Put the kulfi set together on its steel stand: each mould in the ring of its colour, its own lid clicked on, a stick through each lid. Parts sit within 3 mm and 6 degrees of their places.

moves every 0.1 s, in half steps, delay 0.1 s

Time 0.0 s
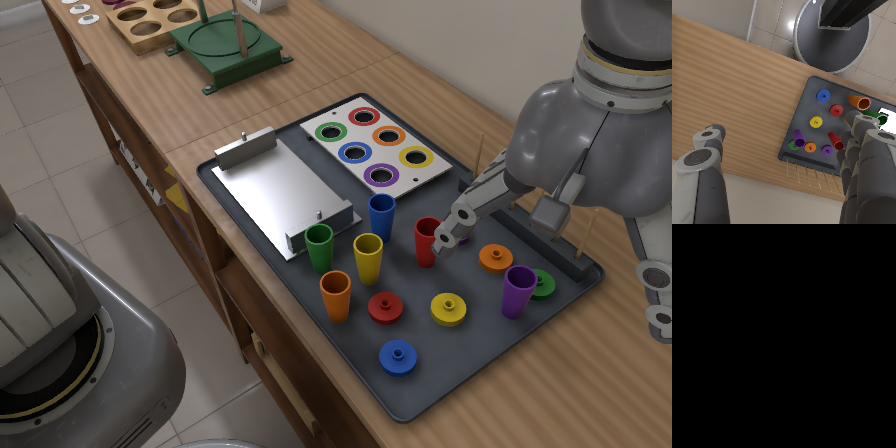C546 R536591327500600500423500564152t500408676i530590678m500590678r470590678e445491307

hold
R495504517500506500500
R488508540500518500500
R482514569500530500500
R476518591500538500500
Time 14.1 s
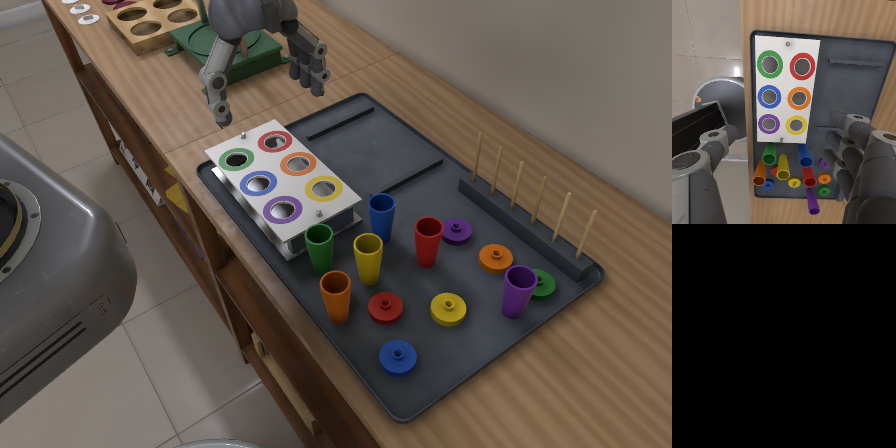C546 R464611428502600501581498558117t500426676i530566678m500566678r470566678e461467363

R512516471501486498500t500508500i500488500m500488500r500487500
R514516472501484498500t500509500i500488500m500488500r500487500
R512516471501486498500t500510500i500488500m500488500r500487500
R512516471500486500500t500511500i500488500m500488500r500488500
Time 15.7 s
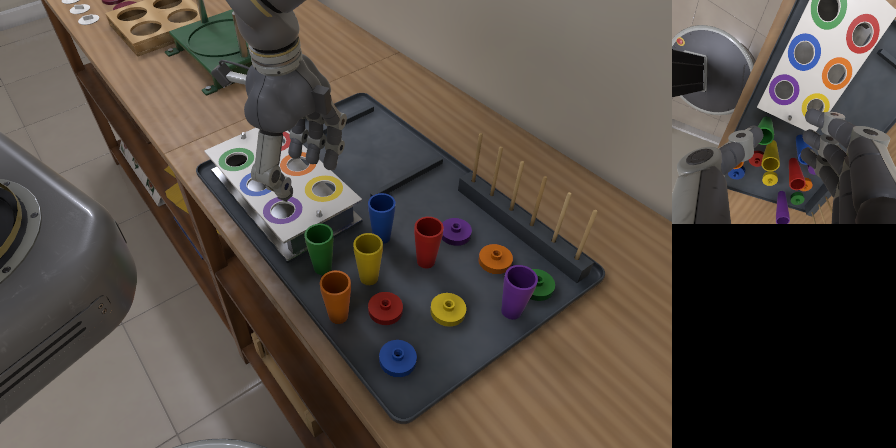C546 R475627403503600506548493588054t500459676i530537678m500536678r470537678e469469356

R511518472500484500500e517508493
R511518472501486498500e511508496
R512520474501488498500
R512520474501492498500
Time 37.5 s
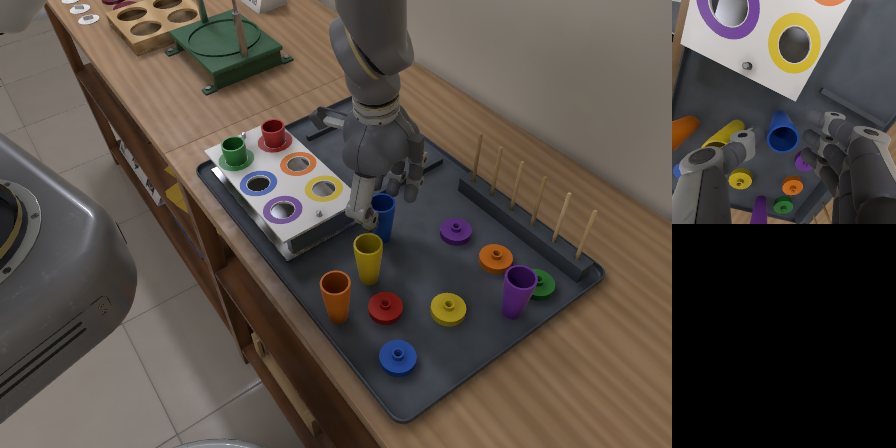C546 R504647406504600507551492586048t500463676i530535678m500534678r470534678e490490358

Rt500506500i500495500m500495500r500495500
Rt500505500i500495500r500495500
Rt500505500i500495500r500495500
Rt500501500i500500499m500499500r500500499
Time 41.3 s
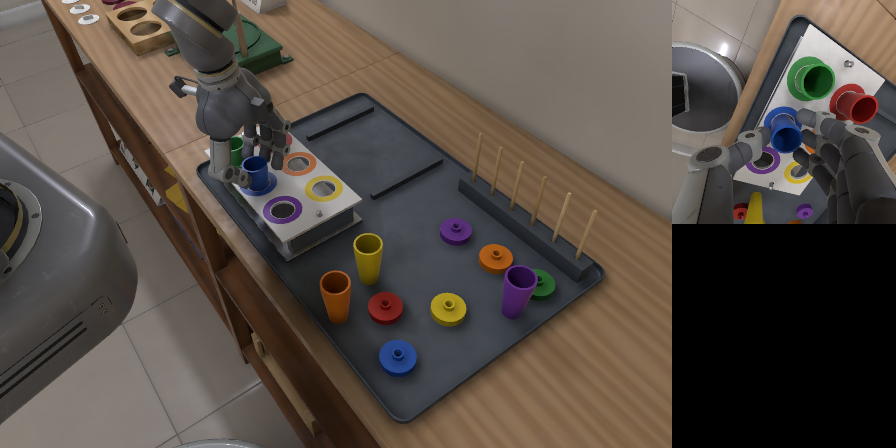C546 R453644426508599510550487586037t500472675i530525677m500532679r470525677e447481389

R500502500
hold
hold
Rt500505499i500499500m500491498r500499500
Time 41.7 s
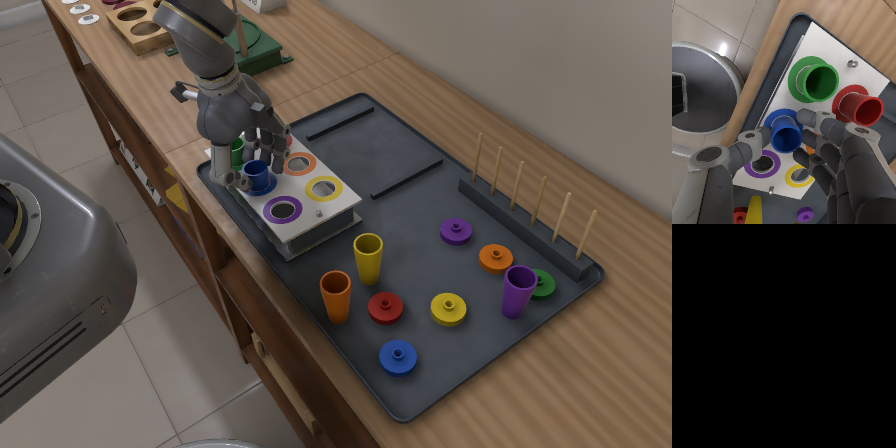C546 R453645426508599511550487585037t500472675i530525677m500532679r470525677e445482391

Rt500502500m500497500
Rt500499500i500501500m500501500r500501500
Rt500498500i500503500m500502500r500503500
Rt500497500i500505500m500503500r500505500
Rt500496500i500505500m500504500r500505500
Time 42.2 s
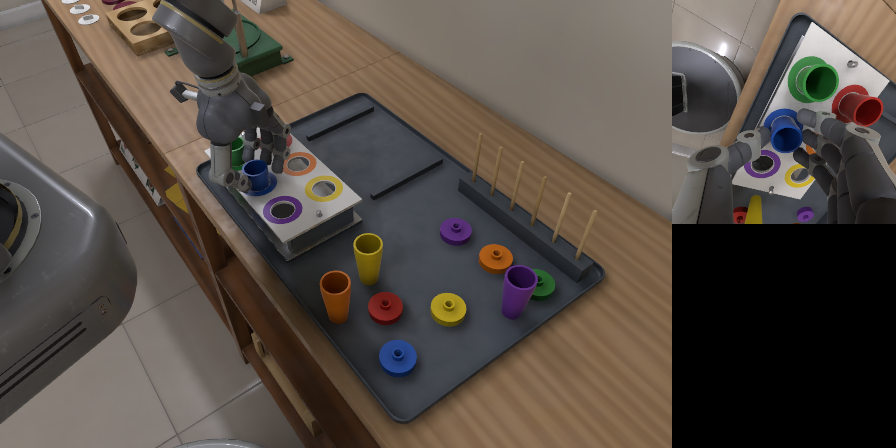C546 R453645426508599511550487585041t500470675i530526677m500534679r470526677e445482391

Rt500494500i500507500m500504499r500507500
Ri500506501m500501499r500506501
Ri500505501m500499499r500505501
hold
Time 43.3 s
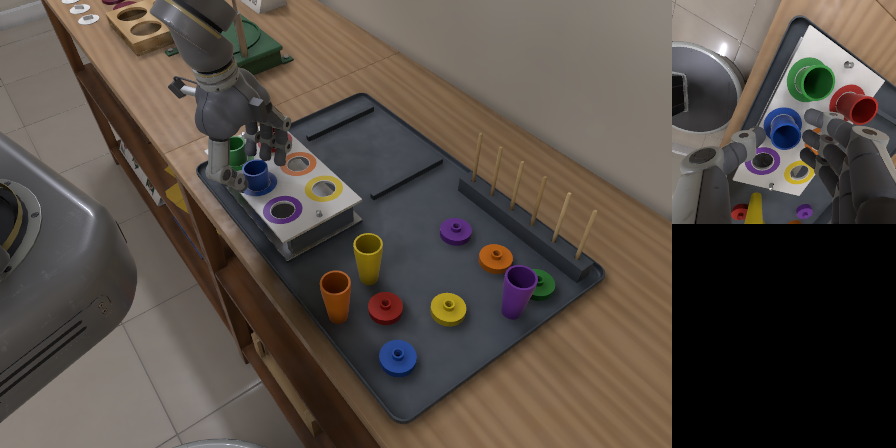C546 R453642426508599511550487585050t500463675i530535678m500536678r470536678e446481389

R572472457
R589484447e575488438
R594492444499500502500e582496437
R594496441
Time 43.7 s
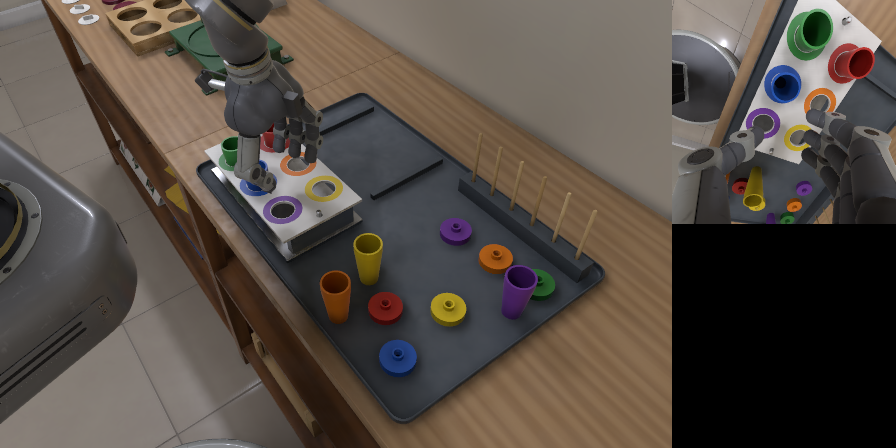C546 R468636417508599510550487586053t500461675i530537678m500537678r470537678e458475376

R593498443499500502500
R591500444497502503500
R594498444
R594498444499500502500
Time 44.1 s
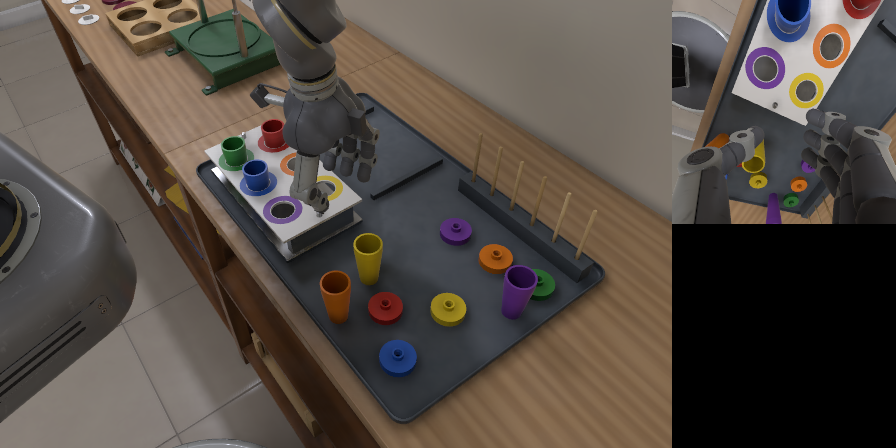C546 R489636404506599509551489585053t500461675i530537678m500537678r470537678e475476361

R593498446
R594498444
R593498443497500500500e547522419
R594498444e543526421
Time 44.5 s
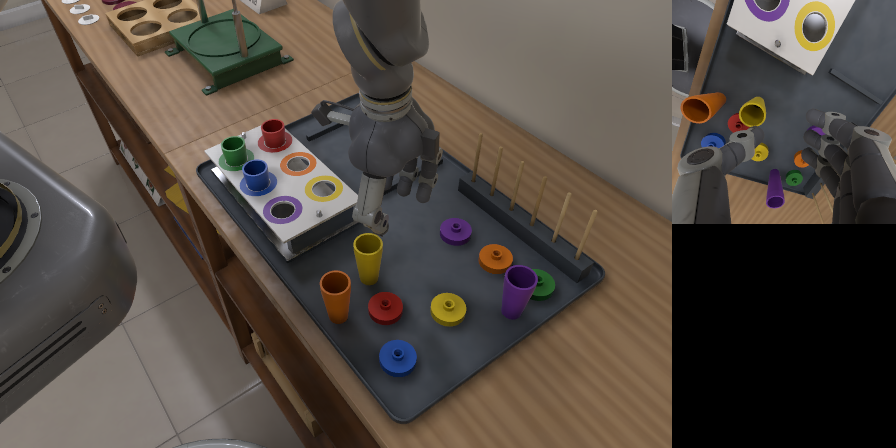C546 R510635391506599508551490586053t500461675i530537678m500537678r470537678e487479343

R594500444499500502500e535526427
R593500446e530528433
R593498443e526528437
R591500444499500502500e525532445
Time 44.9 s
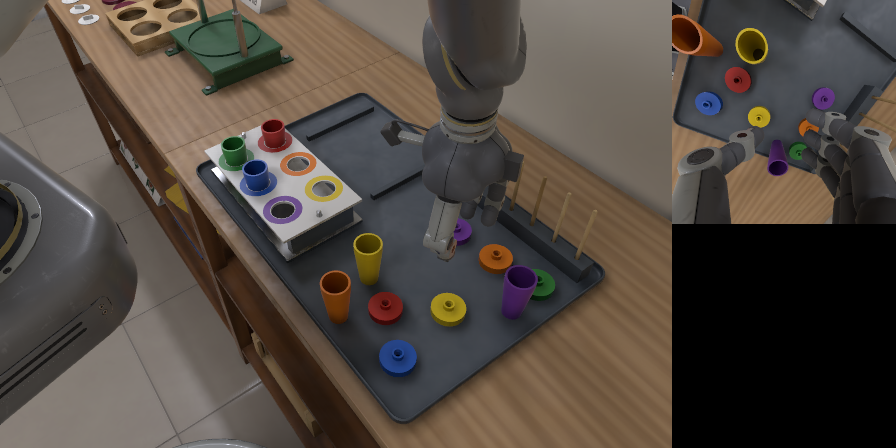C546 R530635379504600507551491586053t500461675i530537678m500537678r470537678e496485326

R589504447e524534455
R568514462e519532469
R542520476e516528485
R518514489e508514497
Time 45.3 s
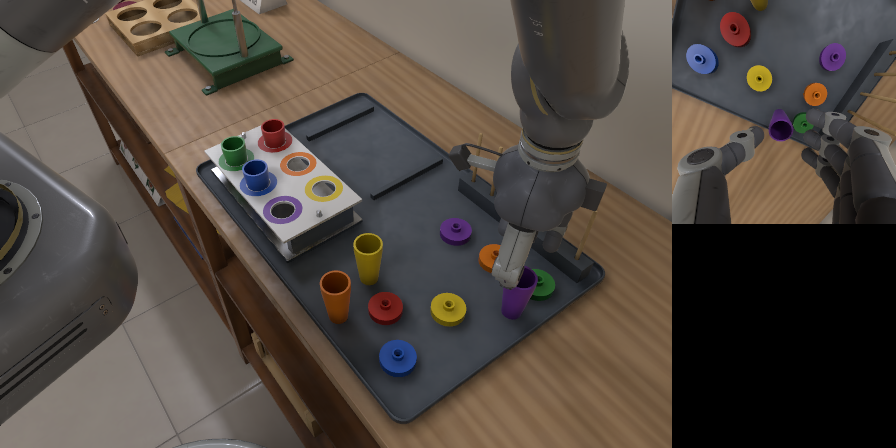C546 R547637368503600507551492586053t500461675i530537678m500537678r470537678e501493315

Re502502501
R500498500
R500498500
hold
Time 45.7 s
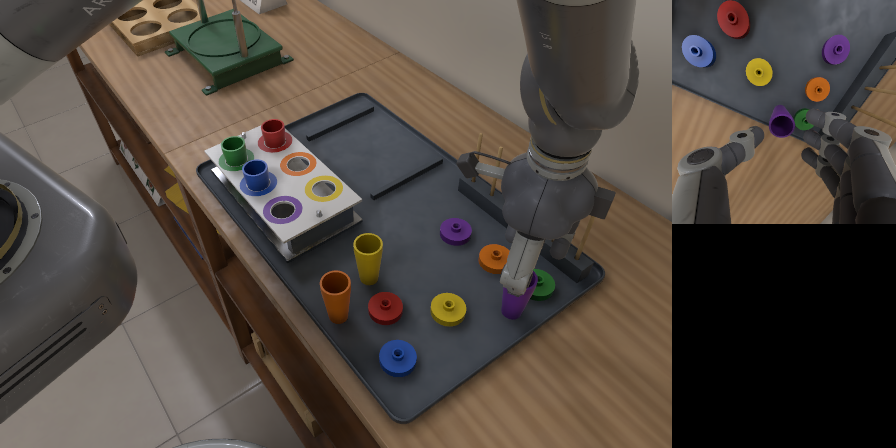C546 R549638367504600507551492586053t500461675i530537678m500537678r470537678e502495314

hold
hold
R499522502
R499544502
R500544500
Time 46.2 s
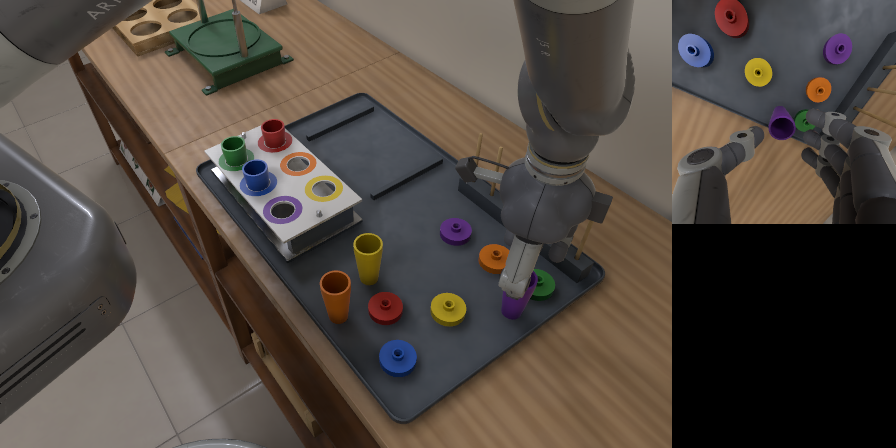C546 R548641367504600507551492586053t500461675i530537678m500537678r470537678e503496315

R501532498
R498516499
hold
hold
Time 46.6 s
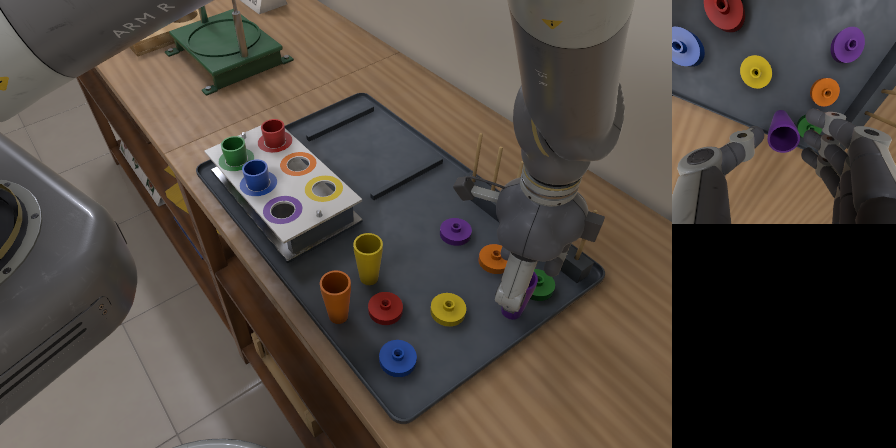C546 R549647367504600507551492586053t500461675i530537678m500537678r470537678e505501317

Rt500503500i500496500m500496500r500496500
Rt500510500i500489500m500489500r500489500
Rt500502500i500499500m500499500r500499500
Rt500502500i500498500m500498500r500498500
Rt500504500i500496500m500496500r500496500
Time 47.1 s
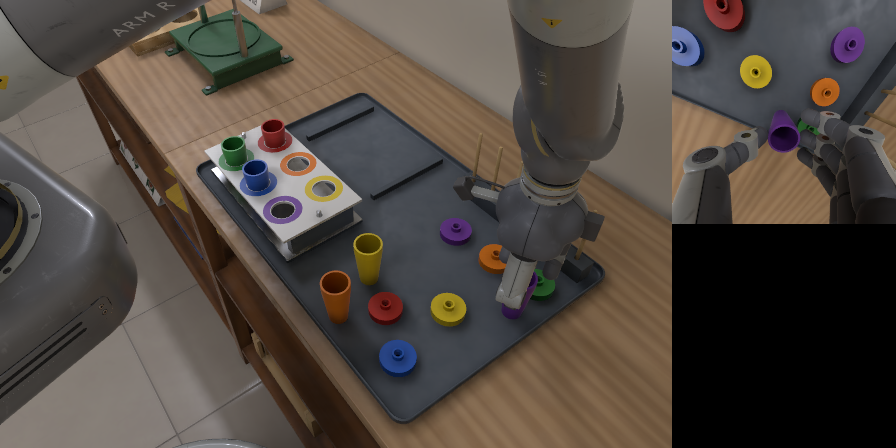C546 R549647367504600507551492586043t500466675i530532678m500532678r470532678e505501317

Rt500504500i500495500m500495500r500495500
Ri500495500m500495500r500495500
Rt500501500i500500499m500499500r500500499
Rt500504499i500499499m500497499r500499499
Rt500508498i500498499m500496499r500498499
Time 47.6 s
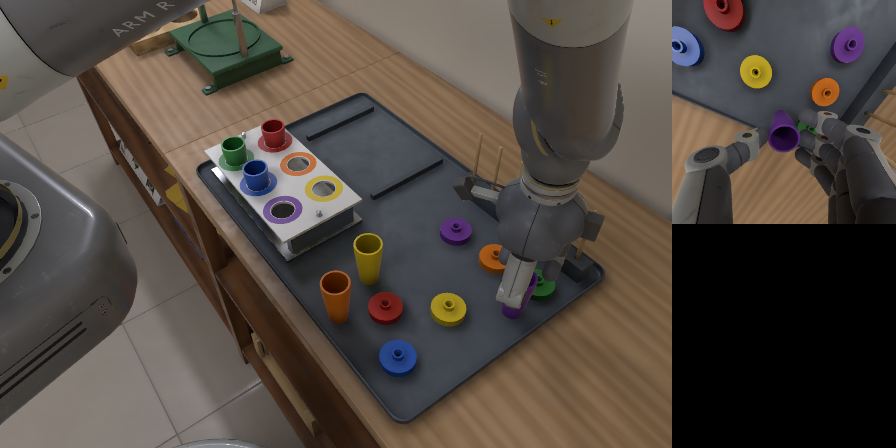C546 R549647367504600507551492586039t500468676i530528678m500530678r470528678e505501317

R500498500t500509497i500497499m500495498r500497499
R500492500t500509498i500496500m500493499r500496500
R499480502m500492498
R493452505t500506499m500491498
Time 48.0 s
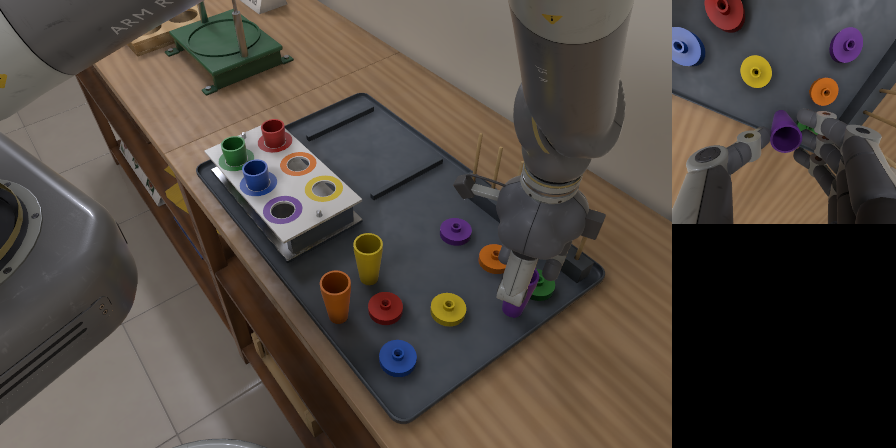C546 R549646367504600507551492586037t500471675i530525677m500531679r470525677e505500317

R485426508t500506499i500498500m500489498r500498500e471448488
R464418516e461438493
R442426526i500498500r500498500e458436506
R423448539e459442520
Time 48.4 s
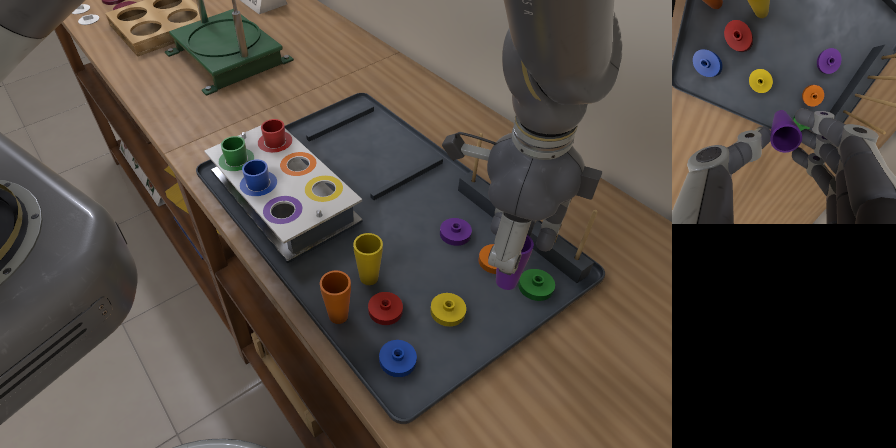C546 R543630370504600507551492586037t500471675i530523677m500531679r470523677e499489315

R412470545500500500500t500508498m500489497e464454532
R407486546e469462539
R407494546t500507499m500491498e472470544
R407500546502500501500t500505499
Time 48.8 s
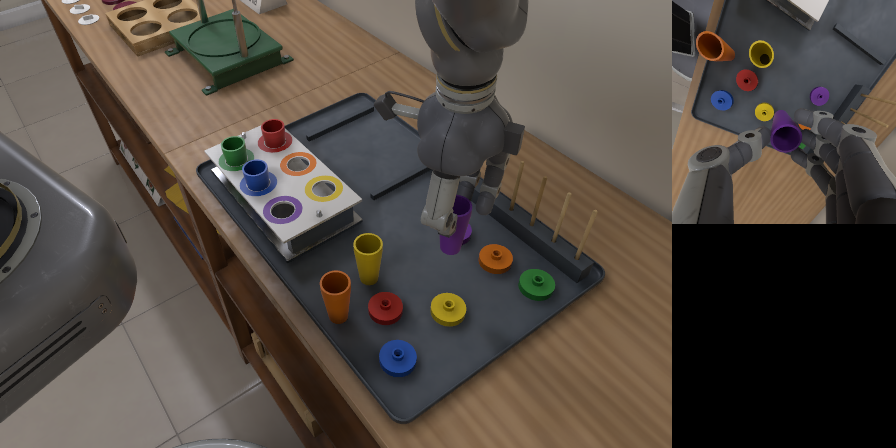C546 R523624380505600507551492586036t500471675i530522677m500531679r470522677e490478322

R405502547t500504499i500501500m500492498r500501500
R405500547t500503499i500502500r500502500
R407500546t500502500m500493499
R407502546t500502500i500502501r500502501
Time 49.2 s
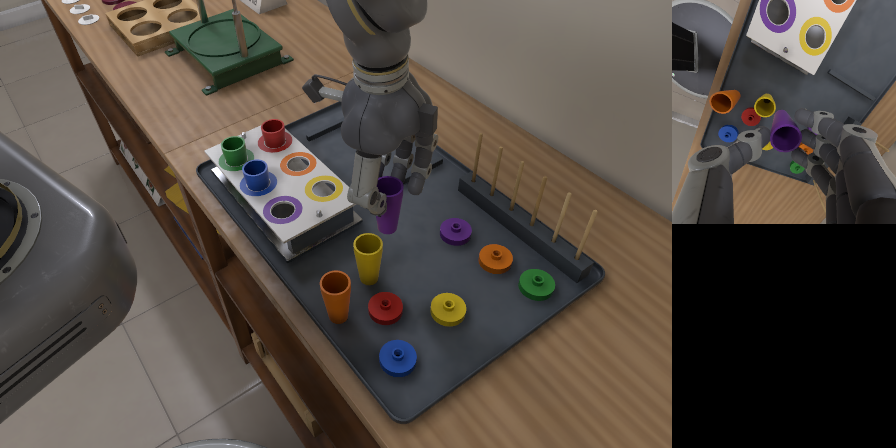C546 R503624391505600508551491586037t500470676i530523677m500531679r470523677e483472334

R407502546503500500500t500504499i500501500m500491498e460484558
R407502546t500506498i500499500r500499500e457488558
R405502544t500505498m500493498r500499499e454490561
R405508547t500504499i500500501e453496565
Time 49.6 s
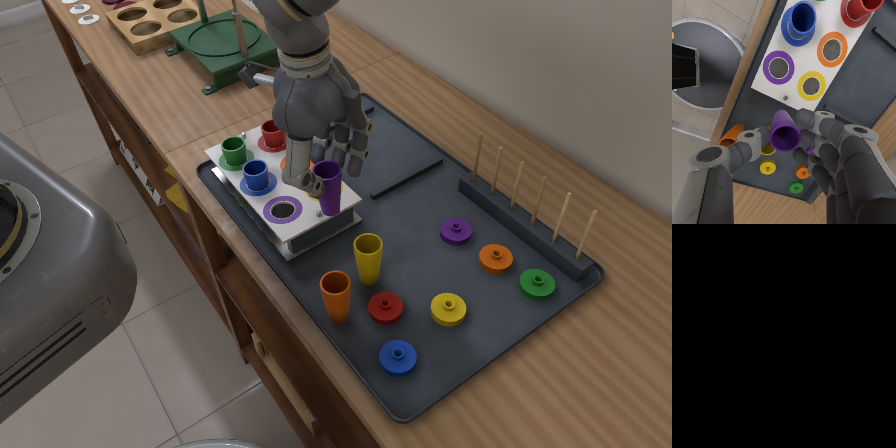C546 R482625401505599509551490585037t500470676i530523677m500530679r470524678e473468348

R414516544i500501500m500494498r500501500e453502568
R437526530t500505499i500500499m500492498r500500501e466512563
R464532516t500506498i500499499e479518551
R486522507t500507498m500491498r500499500e491514529
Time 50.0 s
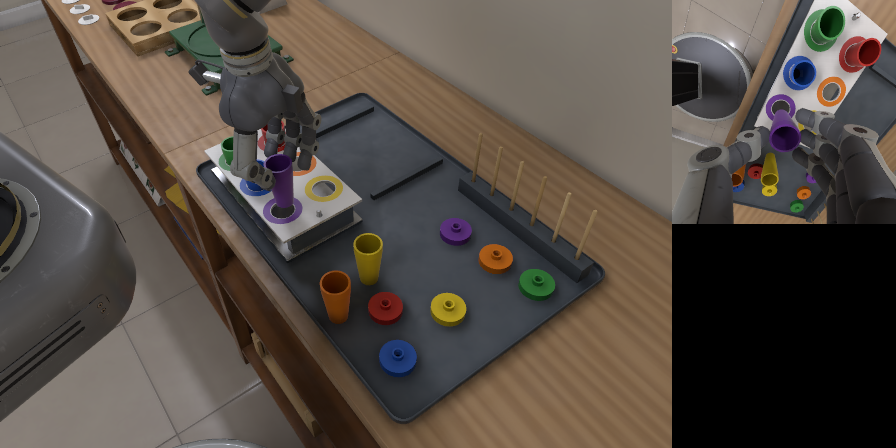C546 R465629409505600508551490586037t500470676i530523677m500530679r470524678e464469363

Ri500499500e498504509
Rr500499499e500500500
Re501500498
R500500500
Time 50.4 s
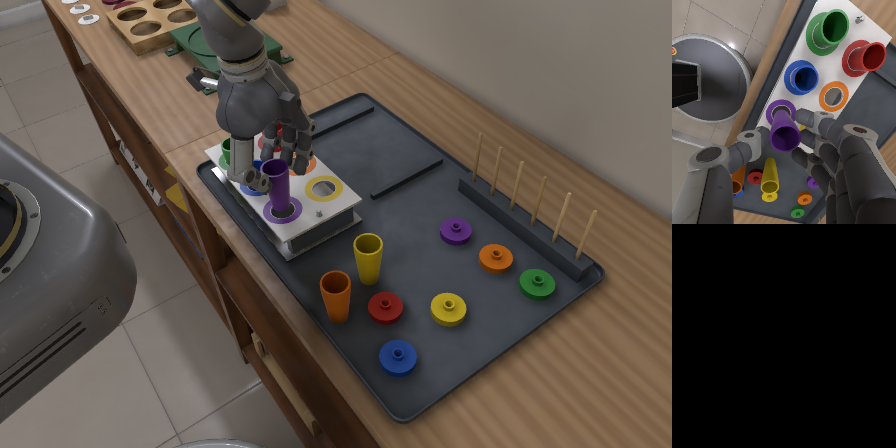C546 R464631410505600509551490585037t500470676i530522677m500530679r470522677e462471367

hold
hold
R500520503498500499500e497514521
R500542503e493528544
R500554503e484534558
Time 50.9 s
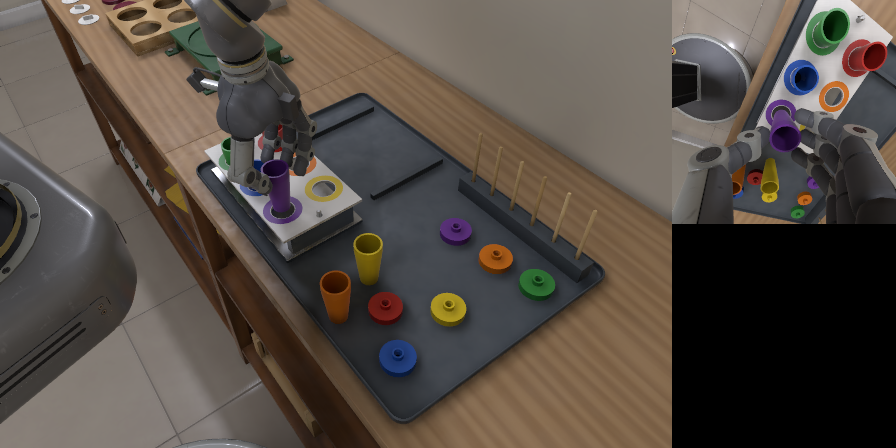C546 R464633410505600508551490586037t500470676i530522677m500530679r470522677e462472369

R499552502
R500538500
R500522500
R501510498
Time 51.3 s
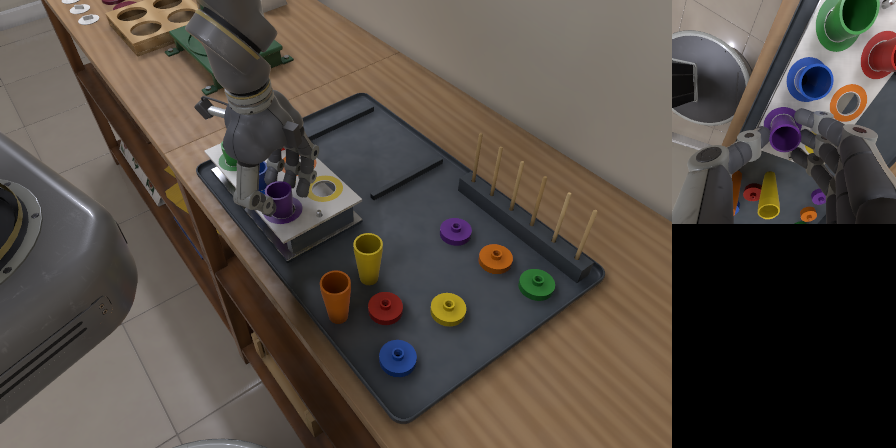C546 R464644410505600508551491586037t500470676i530522677m500530679r470522677e458479381

hold
R500500500
hold
hold
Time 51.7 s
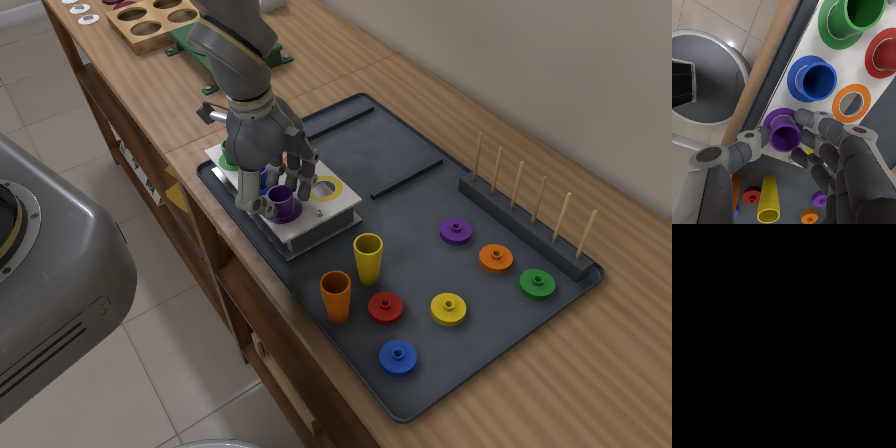C546 R464645410505600508551490586037t500470676i530522677m500530679r470522677e455480384

R500500500t500505499m500493498
Rt500502500m500498500
Rt500499500i500501500m500501500r500501500
Rt500498500i500503500m500502500r500503500
Rt500496500i500504500m500503500r500504500
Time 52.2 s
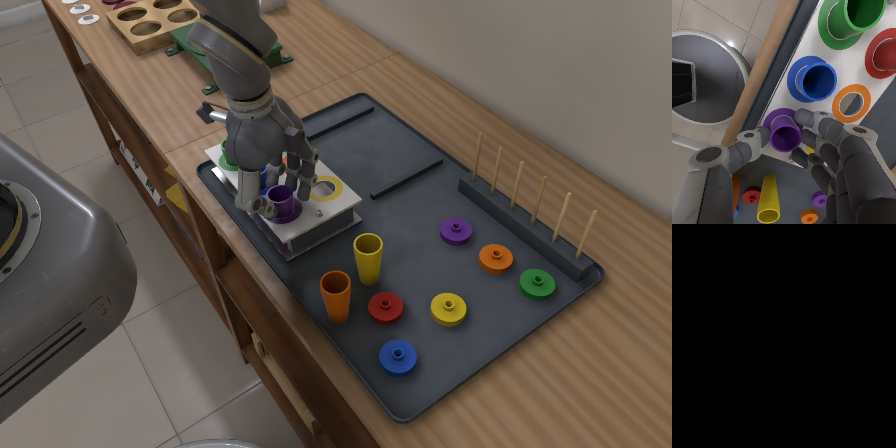C546 R464645410505600508551490586039t500469676i530522677m500532679r470523677e455480384

Rt500495500i500505500m500504500r500505500
Rt500494500i500509501m500505500r500509501
Rt500496500i500509501m500502499r500509501
Rm500500499
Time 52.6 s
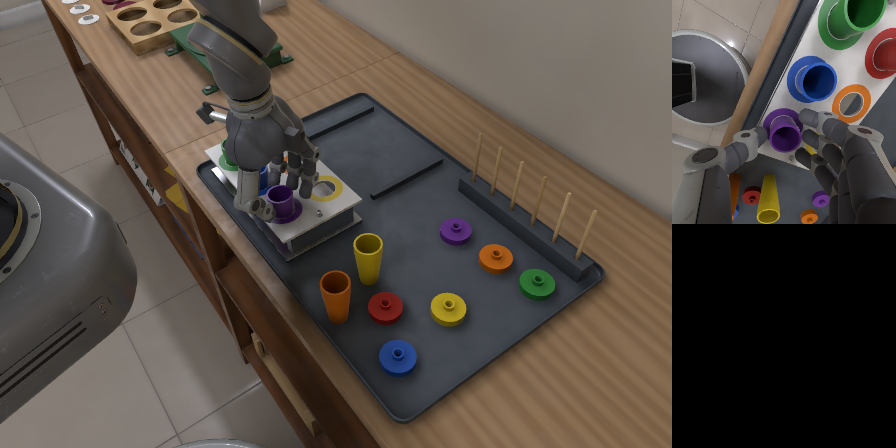C546 R464645410505600508551490586049t500464676i530529677m500536679r470529677e455480384

hold
hold
Ri500501500
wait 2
R500476500t500497500i500503500m500502500r500503500
R505456497
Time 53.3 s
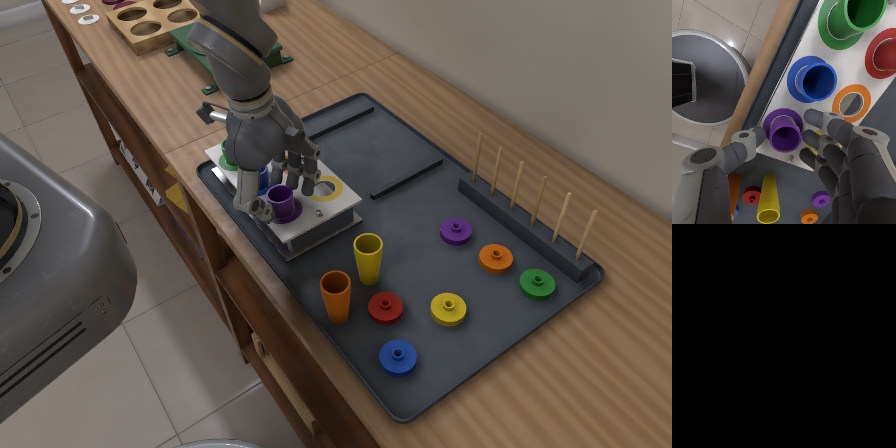C546 R464645410505600508551490586049t500463676i530534678m500535678r470534678e455480384

R531456477500496500500
R555470458499492502500
R569484449499486502500
R574492446499480502500
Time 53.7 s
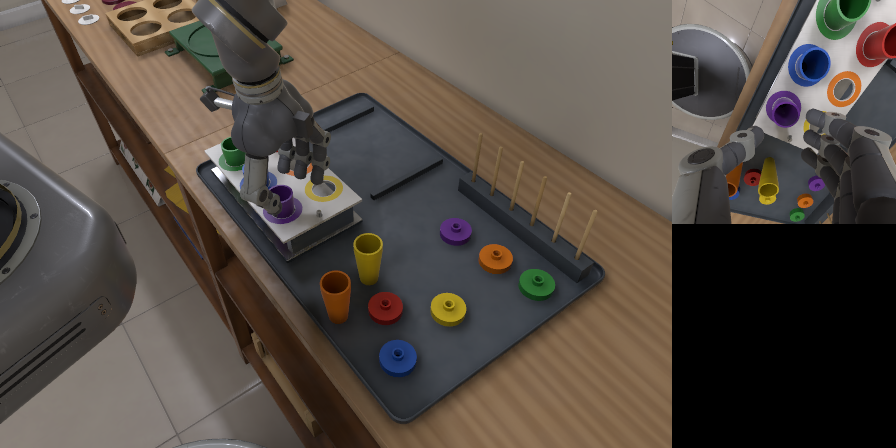C546 R470637406505600508548491587053t500461676i530537678m500537678r470537678e466474369

R574496446499478502500
R574498446499480502500
R573500447499482502500
R568504450499484502500e550518422
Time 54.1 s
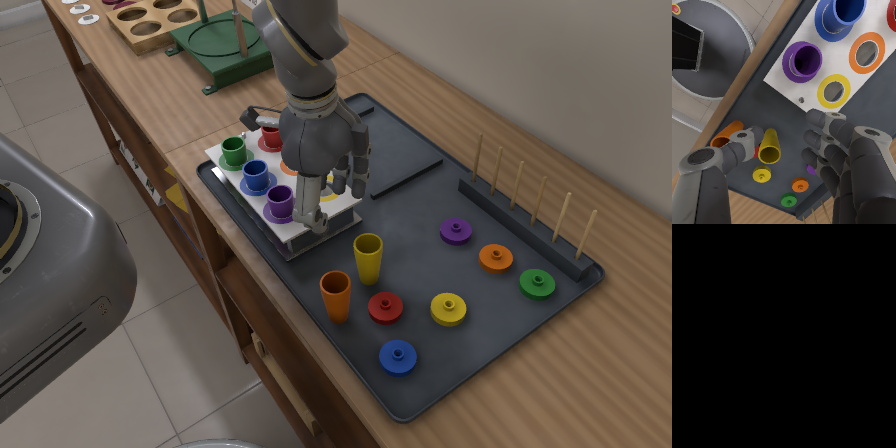C546 R487635393503600508534492594054t500460676i530537678m500537678r470537678e480475351

R549512463e537518452
R528518480e520516486
R511514494
hold
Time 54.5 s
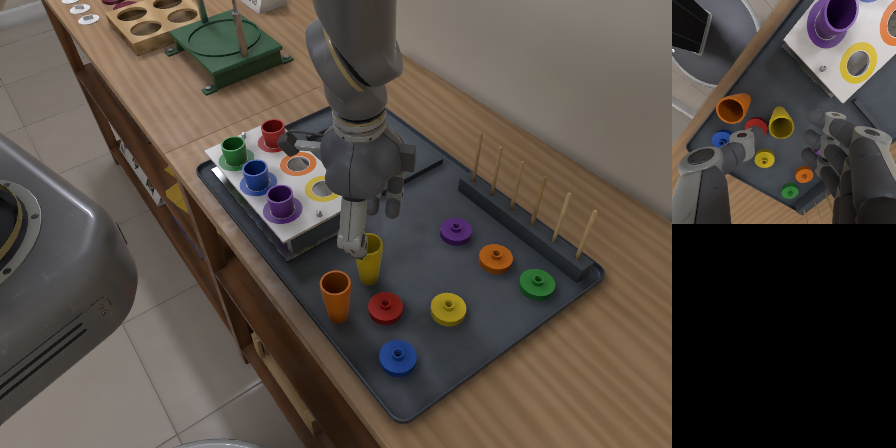C546 R498638385502600507527492596054t500460676i530537678m500537678r470537678e488479339

hold
R501498498
hold
hold
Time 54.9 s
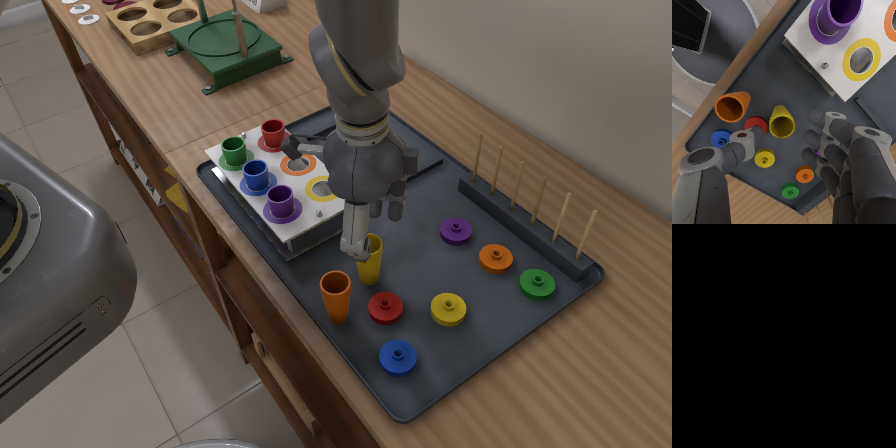C546 R498638385502600507527492596054t500460676i530537678m500537678r470537678e488479340

R500500500500498500500
hold
hold
R497522500
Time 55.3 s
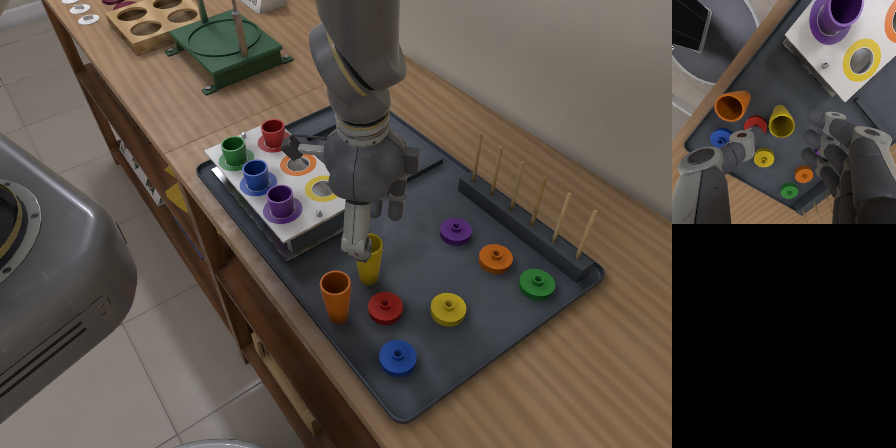C546 R498638385502600507526493596054t500460676i530537678m500537678r470537678e488479339

R497544500
R499544502
R502530501
R500514500
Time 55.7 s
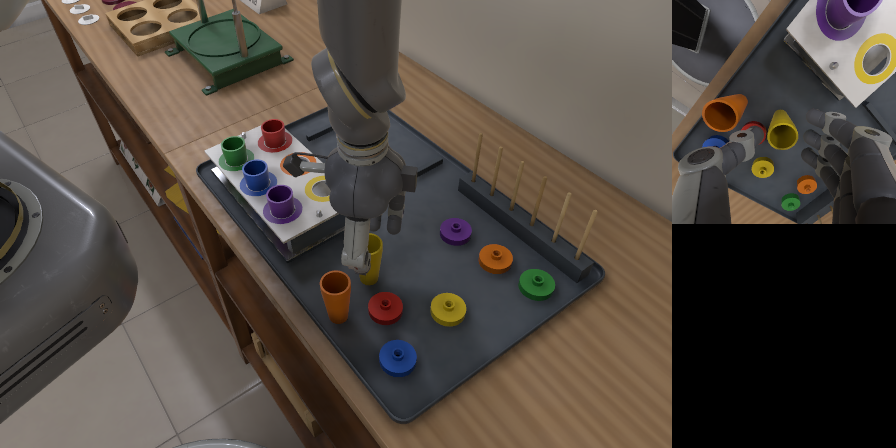C546 R498646385501600507527493596054t500460676i530537678m500537678r470537678e490484346

hold
hold
hold
Rt500509500i500492500m500492500r500492500
Rt500502500i500499500m500499500r500499500
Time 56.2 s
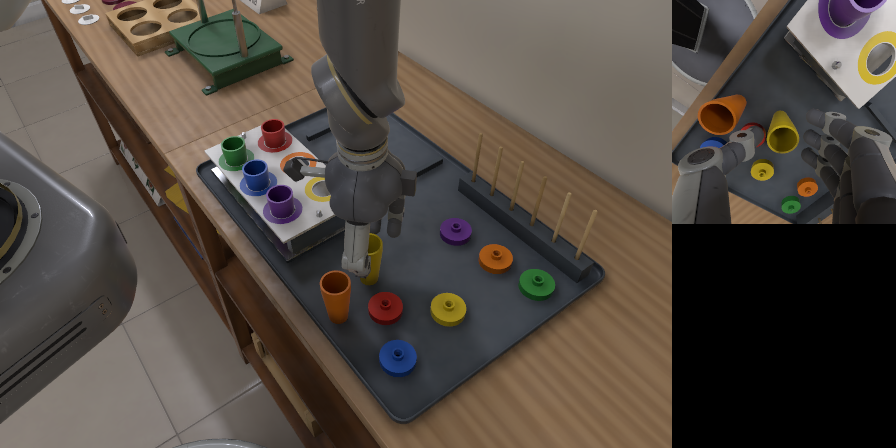C546 R498647385502600507527493596054t500460676i530537678m500537678r470537678e490485348

Rt500505499i500498500m500498500r500498500
Rt500505500i500496500m500495500r500495500
Rm500495500r500495500
Rm500495500
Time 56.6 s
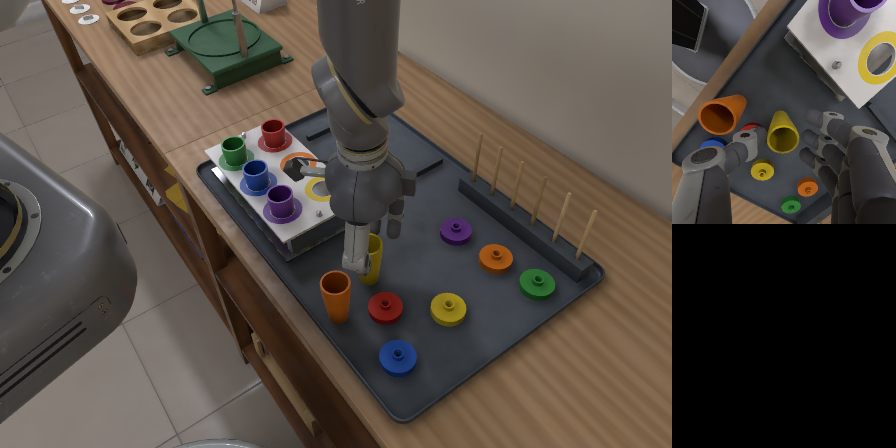C546 R498647385502600507527493596045t500465676i530534678m500533678r470533678e490485348

Rt500504500i500496500m500496500r500496500
Rt500502499i500499500m500498499r500499500
Rt500506498i500499499m500497499r500498499
Rt500509497i500498499m500495498r500497499
R500496500
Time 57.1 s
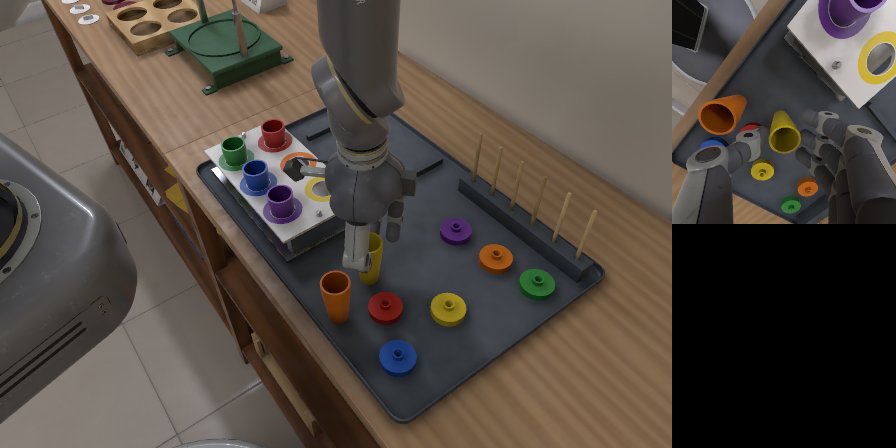C546 R498647385502600507527493596038t500469676i530528678m500530678r470528678e490485348

R500488500t500508498i500497500m500493499r500497500
R496470507m500491499
R489448525m500490498
R478442547i500498500m500489498r500498500
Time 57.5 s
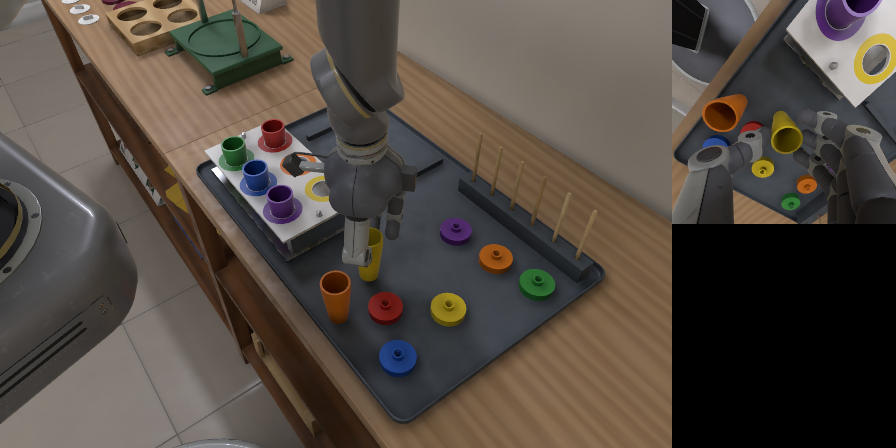C546 R498644386502600507527492596036t500472675i530526677m500532678r470525677e489483346

R466452566501500498500e478478507
R461464580e480488525
R459472586503500500500
R458480588
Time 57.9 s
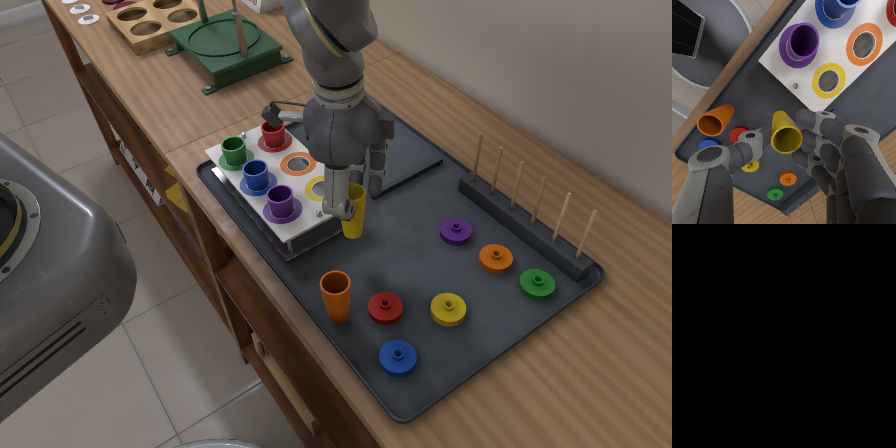C546 R491633399503600508527492596036t500472675i530524677m500531679r470523677e484477347

R456484586503500500500
R464492575
R476506551
R488512526
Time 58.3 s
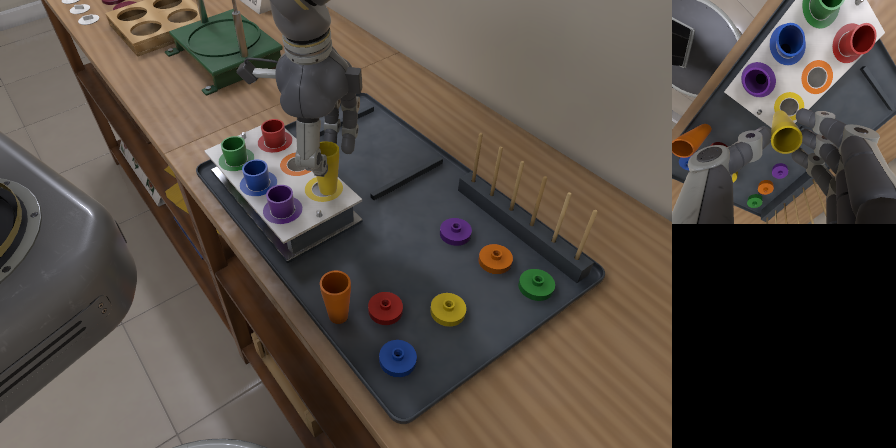C546 R482630418503600509527490596036t500472675i530524677m500531679r470523677e480478357

hold
hold
hold
hold
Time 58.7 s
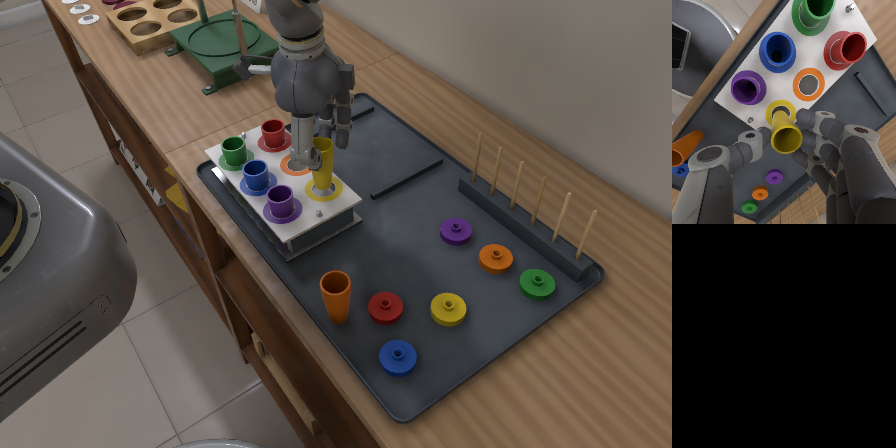C546 R481631421503599510527490596036t500472675i530524677m500531679r470523677e480480360

hold
Rt500507499m500489497
R500500500
hold
hold
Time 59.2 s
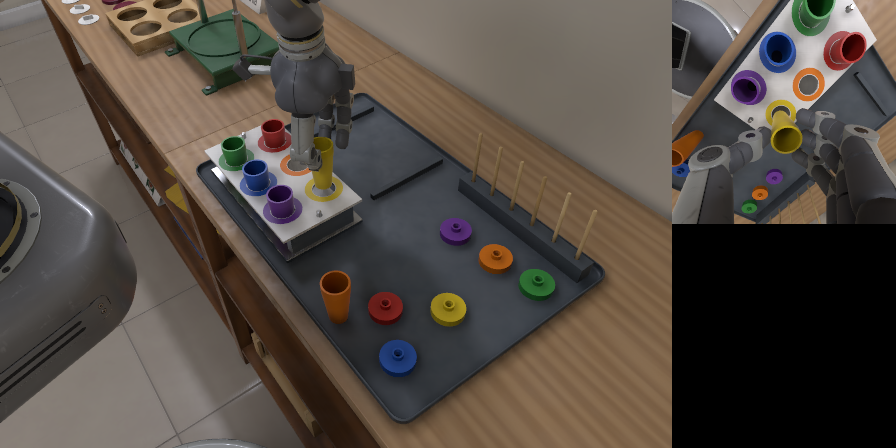C546 R481631421503599510527490596036t500472675i530524677m500531679r470523677e480480360

R498512499505500497500t500505499m500491498
R495526496510500495500t500503499i500501500m500492498r500501500
R494544498
R497558500t500502500i500502501m500493499r500502501e495532549
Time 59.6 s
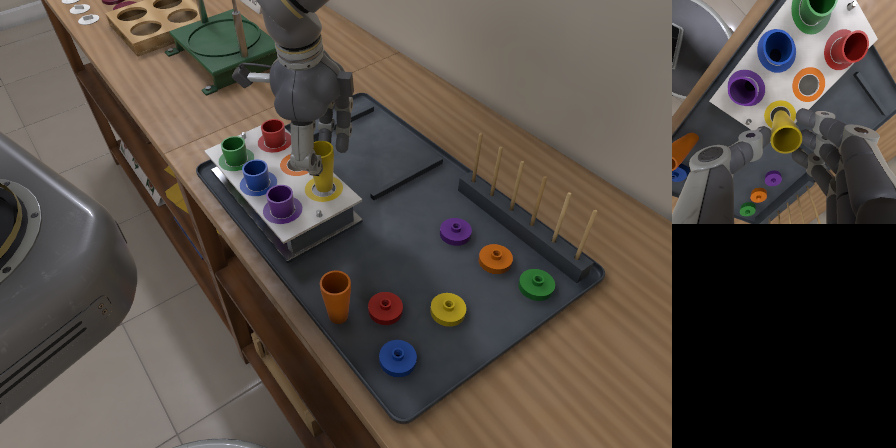C546 R481634421505599513526486595036t500472676i530524677m500531679r470523677e478480363

R500552500e496532541
R501534498t500505499i500500501m500491498r500501500e493520529
R500516497m500493498e494508516
Rt500504499i500500499e496502507
